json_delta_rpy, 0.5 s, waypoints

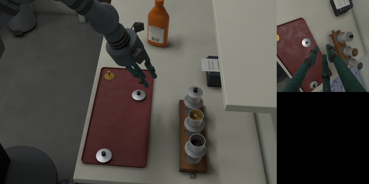R 648 87 164, 40 13 -91, 87 27 42, 33. Camera 673 -662 979, -5 64 -76, 100 7 0

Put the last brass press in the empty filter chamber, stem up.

{"arm": {"position": {"x": -148.8, "y": 113.1, "z": -60.1}, "rotation": {"roll": 0.4, "pitch": 0.3, "yaw": 21.0}}}
